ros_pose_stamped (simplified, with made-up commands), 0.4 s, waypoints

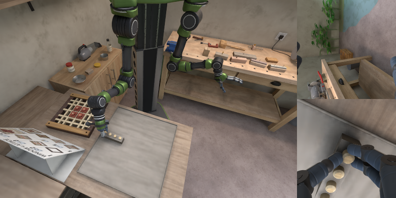R 425 -487 59, -3 0 -100, -99 17 3, 7, tips 0 -13 144, 12 10 146, -12 13 147. L 402 521 148, 66 62 -42, -31 -28 -91, 126, tips 0 75 145, 12 -74 147, -12 -74 147. Base. Camera 915 -400 882, -61 25 -75, 34 94 4
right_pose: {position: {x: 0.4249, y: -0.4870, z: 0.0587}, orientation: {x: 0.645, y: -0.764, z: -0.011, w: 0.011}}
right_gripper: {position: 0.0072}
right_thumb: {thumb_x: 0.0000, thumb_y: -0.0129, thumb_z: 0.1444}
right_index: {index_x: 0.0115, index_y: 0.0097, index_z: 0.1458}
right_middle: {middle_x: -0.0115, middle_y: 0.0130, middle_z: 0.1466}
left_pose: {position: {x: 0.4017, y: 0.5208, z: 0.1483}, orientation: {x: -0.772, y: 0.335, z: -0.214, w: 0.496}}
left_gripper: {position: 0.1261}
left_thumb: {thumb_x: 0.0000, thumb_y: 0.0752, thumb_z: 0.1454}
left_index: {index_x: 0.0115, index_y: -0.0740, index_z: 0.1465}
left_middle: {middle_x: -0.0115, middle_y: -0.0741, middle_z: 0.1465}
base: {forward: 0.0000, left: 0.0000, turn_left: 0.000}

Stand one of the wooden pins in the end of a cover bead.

right_pose: {position: {x: 0.4114, y: -0.5114, z: 0.0995}, orientation: {x: 0.642, y: -0.767, z: -0.011, w: 0.013}}
right_gripper: {position: 0.0000}
right_thumb: {thumb_x: 0.0000, thumb_y: -0.0011, thumb_z: 0.1392}
right_index: {index_x: 0.0115, index_y: 0.0019, index_z: 0.1427}
right_middle: {middle_x: -0.0115, middle_y: 0.0005, middle_z: 0.1416}
left_pose: {position: {x: 0.4017, y: 0.5208, z: 0.1484}, orientation: {x: -0.772, y: 0.335, z: -0.214, w: 0.496}}
left_index: {index_x: 0.0115, index_y: -0.0741, index_z: 0.1465}
base: {forward: -0.0001, left: 0.0000, turn_left: -0.001}
